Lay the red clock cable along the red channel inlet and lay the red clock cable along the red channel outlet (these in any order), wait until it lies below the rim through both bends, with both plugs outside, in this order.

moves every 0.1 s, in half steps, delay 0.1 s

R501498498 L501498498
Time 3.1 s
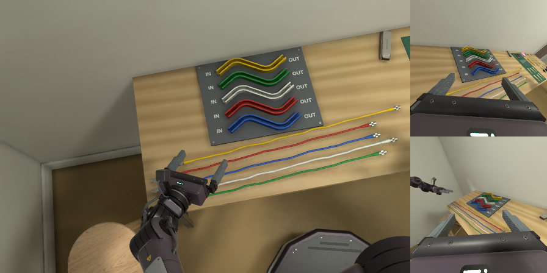C571 R622710323412525541545516588110e723645248 L482731317541544580590470470110e488648213

B501503502
B502511507
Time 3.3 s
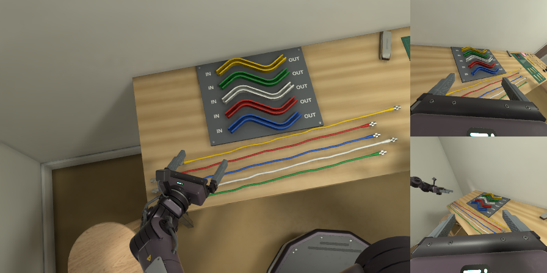C571 R621710323412525541545517588110e723645248 L482731317541544580590470470110e488648213

B505522513
R493500499 B507533519
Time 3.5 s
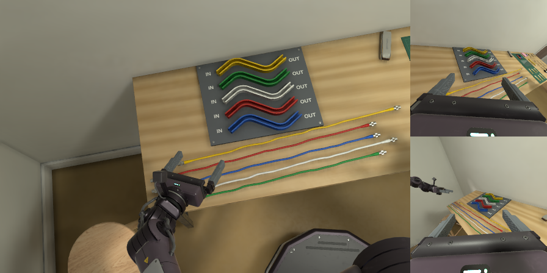C571 R618710324411524539544517588110e720645250 L479730316540544580591470471110e486648213

B509541524
B510548528
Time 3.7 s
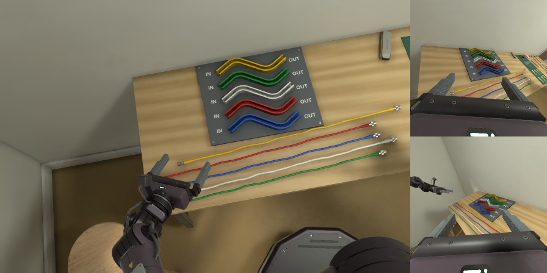C571 R607710327410524537541517590110e713645255 L468730315537544582592470474110e480648212

B510552531
B510554533
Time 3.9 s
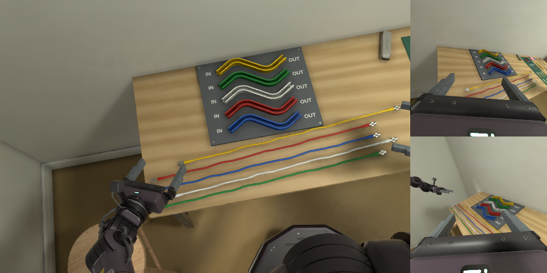C571 R590710330409525532537517591110e701645263 L452731312534544583593470478110e470648210

B510553532
B510550530
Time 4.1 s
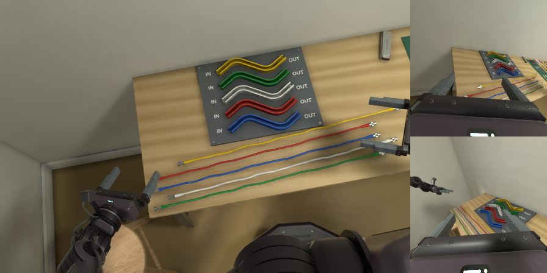C571 R573710333407525528532517593110e687645271 L435731307529544585594470483110e459647206

B509545527
B508538523
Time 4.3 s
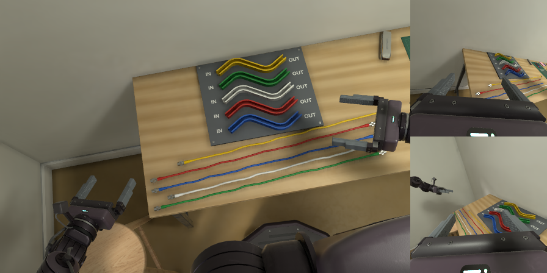C571 R557710334406525524528516595110e674645278 L421731303526544586594470487110e449647202

B506529517
B504518511
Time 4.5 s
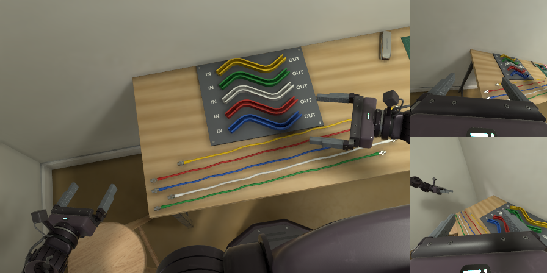C571 R545710335405525520525516595110e663645283 L410731299523544587595470490110e441647199

B502507505
hold
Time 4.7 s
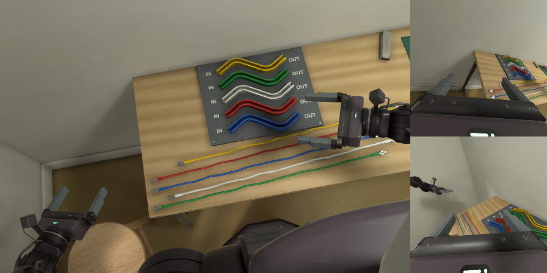C571 R540710335405525519524516596110e657645285 L406731297522544587595470492110e437647197

hold
hold
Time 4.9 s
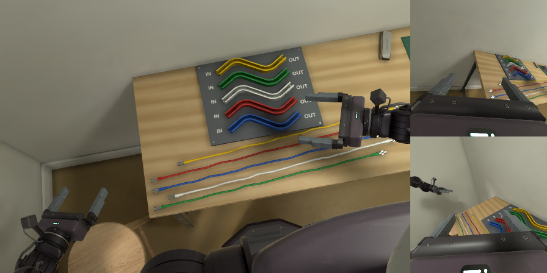C571 R542710335405525519524517596110e657645286 L407730297522544587595470492110e437647197

hold
hold
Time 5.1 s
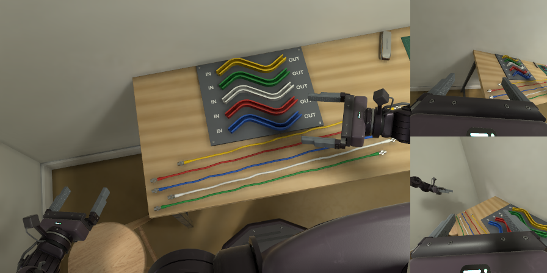C571 R542710335405525519524517596110e657645286 L407730297521544587595470492110e437648198

hold
hold
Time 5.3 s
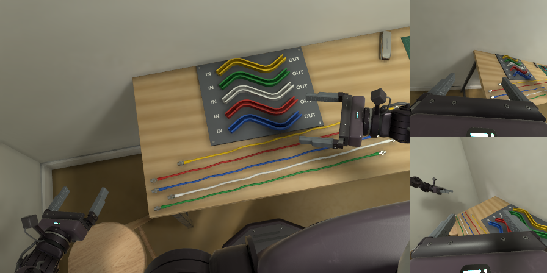C571 R541710335405525519524517596110e657645286 L407731298522544587595470492110e437648198

hold
hold
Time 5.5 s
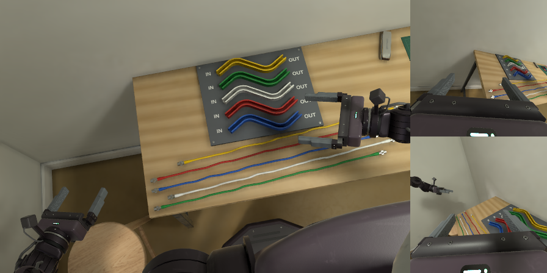C571 R541710335405525519524516596110e657645286 L406731297522544587595470492110e437648198

R508494499501496498492 L525494508500508503492
R513490503502494494483 L547492520500518506483
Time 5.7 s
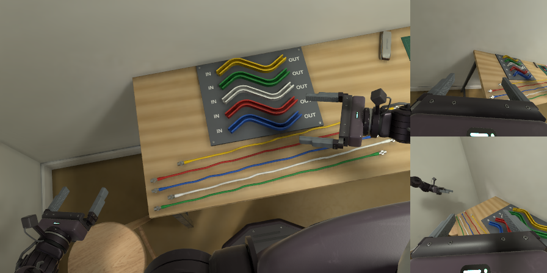C571 R542710335405525519523516596110e657645286 L407730298522544587595470491110e437647198

R516488506502492491500 L561490527501524508500
R519488506504488490475 L571488531501526508475
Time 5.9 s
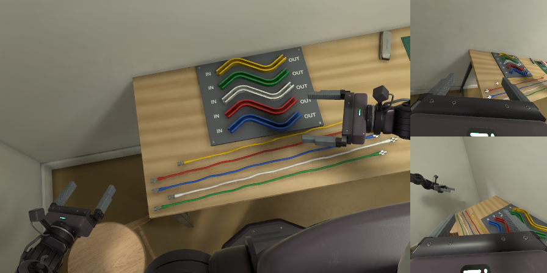C571 R543709336405527517521515597110e658643286 L413730301528544585595473483110e435647198

R524484506504486490500 L580486533501528508500
R527482505504488490482 L587484534502532510485
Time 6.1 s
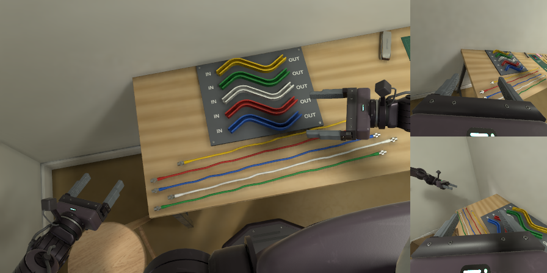C571 R545708337406531512517513598087e659641287 L421728305535545582593476473085e433645200

R527482505505486488500 L587484534501534511500e476494527
R527482508505484488491 L586482533501534511491
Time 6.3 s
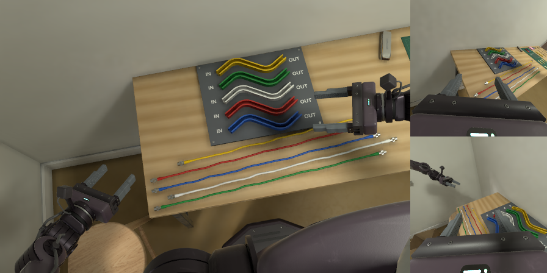C571 R548706337407535508513511599076e660638288 L431727309543546577590480462077e431644202

R527482508505484488500 L583482530502534510500
R530482508505484486492 L577480528502534510492
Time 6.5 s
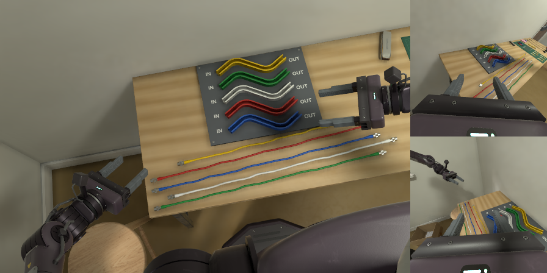C571 R551704339408539503507508599067e661635289 L440725313551548571585484450068e428643205

R530480508505484486500 L569476521501532511500
R530480508505484488491 L562472514499530510491
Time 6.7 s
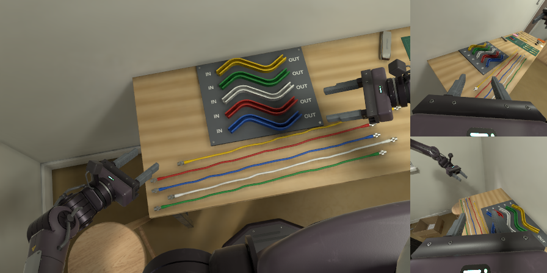C571 R554702340410544499501506600060e661633290 L448723316558550565579487440060e425642209

R530482508505484488500 L557464510501532508500
R530480508505484486492 L557454510502534510492
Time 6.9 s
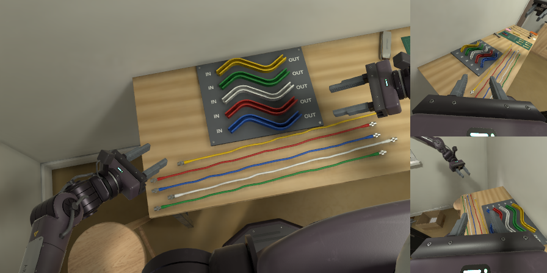C571 R557700341412548494496504600051e661630291 L455720318563552557572490431051e422640213

R529480507505486486500 L556446509501536511500
R526482507505486488491 L554440508501536511491e478474547
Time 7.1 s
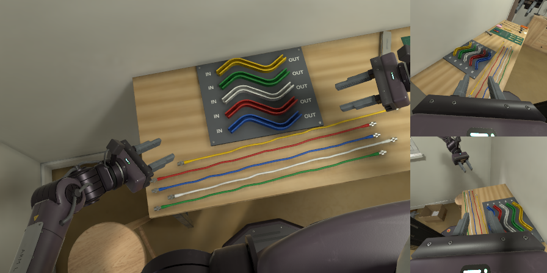C571 R560698342416553490490503599043e661629292 L461715319568555549562493422043e419637218

R524484506504486490500 L550438504501536511500e483480544
R522486506504488490492 L546438503501534511492
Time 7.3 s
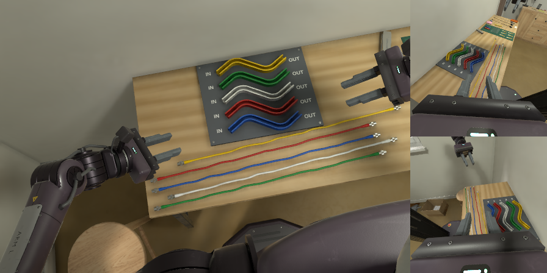C571 R563696343419557487485501599034e661627293 L467708320571558540551496414034e416634223

R520488504504490490500 L540440503502530510500
R519488503502490491491 L537446500502526507491
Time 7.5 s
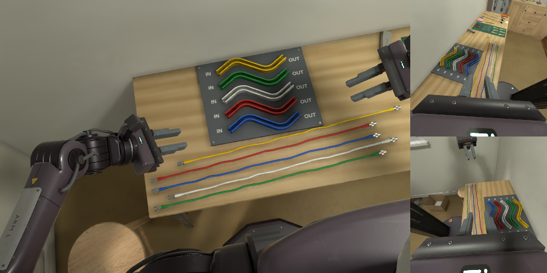C571 R565695344421560484481501598026e661626294 L472701321573561531540498408026e414631228

R516488503502492494500 L530456500500522506500
R511490502501494496500 L521466500500518506500
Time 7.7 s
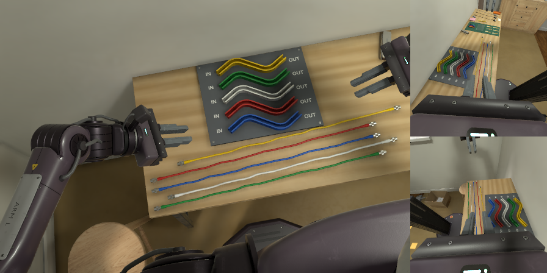C571 R567694345424562482477500597017e660625296 L476696321574563524531500405017e414631231

L513480498500510503500
R503498497501498498500
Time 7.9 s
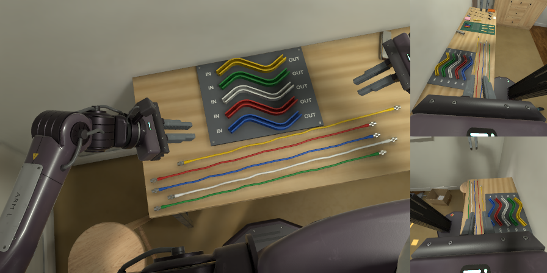C571 R569693345425564481476500597017e660625296 L478693322574564520525500403017e414633234

hold
hold
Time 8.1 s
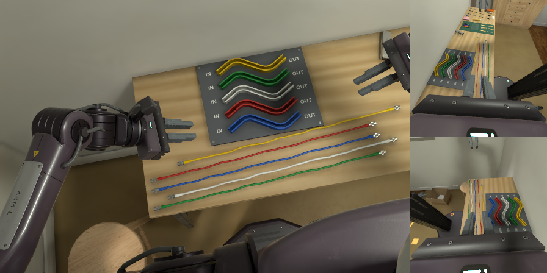C571 R569693345426564481475500597017e660625296 L478693322574564519525500403017e414633235

hold
L501498498
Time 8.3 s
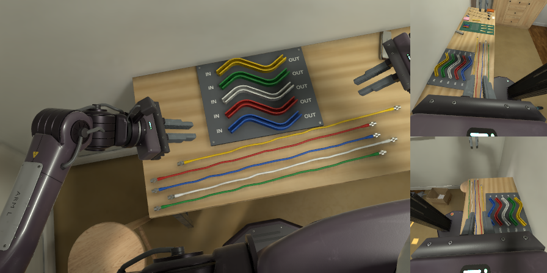C571 R569693345426564481475500597017e660625296 L478693322574564519525500403017e414633235

R498502499 L501500498
R500508497e496510505 L501508498e502516504
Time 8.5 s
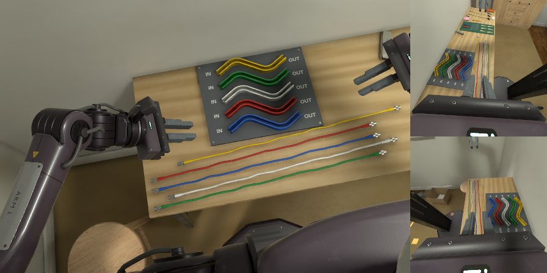C571 R569693345426564481475500597017e660625296 L478693322574564519525500403017e414633235

R500516497e497518503 L500516497e502524504
R501524498e497528503 L501524496e500532503
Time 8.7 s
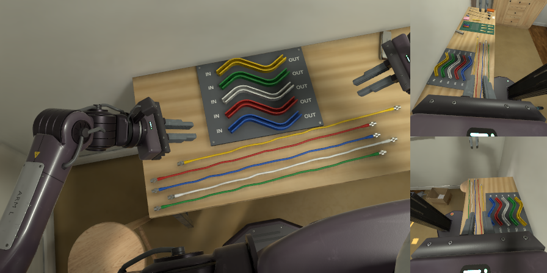C571 R569694345426564481475500597017e660625297 L478694322574564519525500403017e414634235

R501532498e497536503 L501532496e500538503
R501540498e497542503 L500538497e502546504
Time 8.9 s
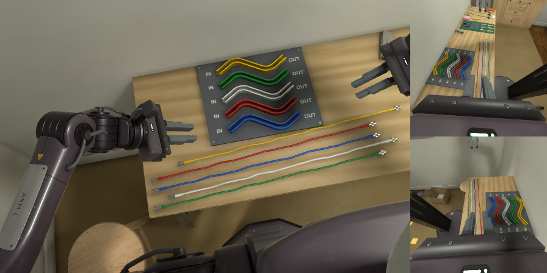C571 R569699345426564481475500597017e660630297 L478699322574564519525500403017e414639235

R500546497e496544505 L500546497e503550505
R500548497e496544505 L501548498e503548505
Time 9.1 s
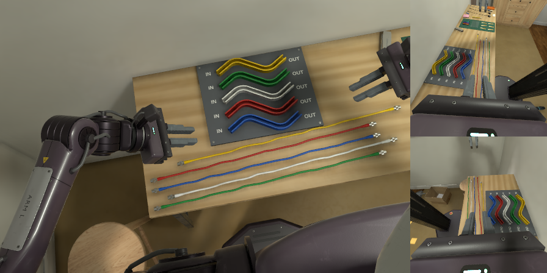C571 R569703345426564481475500597017e660633297 L478702322574564519525500403017e414641235

R501542498e496542505 L500542497e502544504
R501536498e497540503 L500536497e500542503
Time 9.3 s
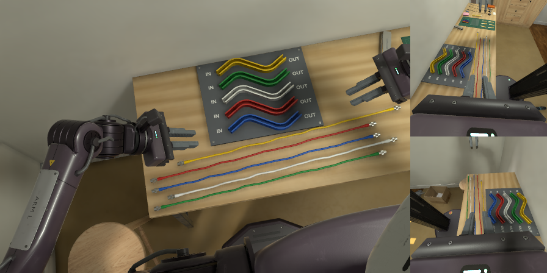C571 R569708345426564481475500597017e659637297 L478708322574564519525500403017e414647235

R500540497e497542503 L501540496e502546504
R501540496e497542503 L500538497e502546504
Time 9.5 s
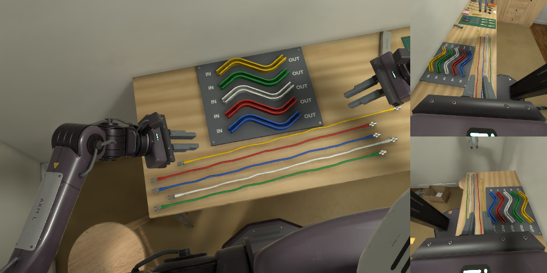C571 R569712345426564481475500597017e659642297 L478712322574564519525500403017e414651235

R500536497e497540503 L500534497e502542504
R501534498e497538503 L500534497e500540503
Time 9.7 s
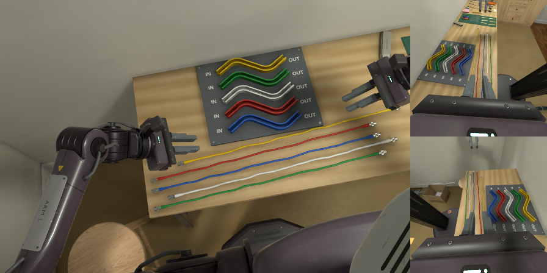C571 R569717345426564481475500597017e659646297 L478717322574564519525500403017e414656235

R501538498e497540503 L500538497e502542504
R501534498e497538503 L500536497e502540504
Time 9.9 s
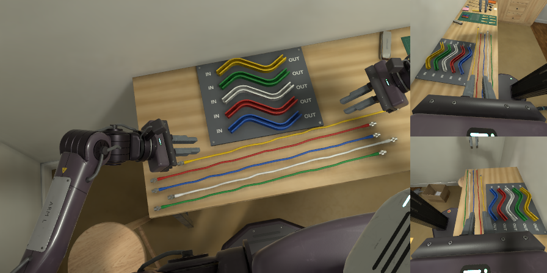C571 R569721345426564481475500597017e659650297 L478721322574564519525500403017e414660235

R500532497e497536503 L501534498e502538504
R500530497e497534503 L503530497e500538503
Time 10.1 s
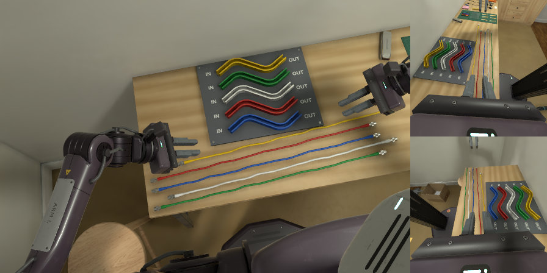C571 R569725345426564481475500597017e659655297 L478725322574564519525500403017e414664235

R500532497e499536504 L501532496e500538503
R501538498e497540503 L500538497e500542503
